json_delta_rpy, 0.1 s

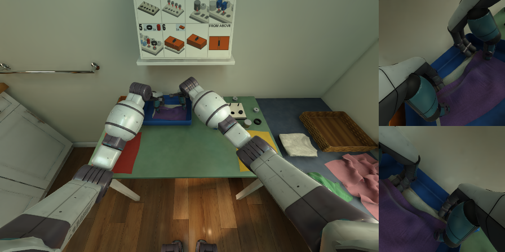R 866 44 40, -1 0 -100, 98 21 -1, 32, tips 21 30 153, 30 84 155, 6 82 154. L 836 200 39, 0 0 -100, -98 21 0, 35, tips 21 -30 153, 30 -86 154, 6 -86 154. Base. Head 0 52. Camera 170 0 693, 61 0 -79, 0 -100 0

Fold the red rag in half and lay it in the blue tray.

{"right": {"position": {"x": 1.3, "y": -0.1, "z": 0.3}, "grip": 0.31}, "left": {"position": {"x": 2.8, "y": -0.1, "z": 1.0}, "grip": 0.31}}
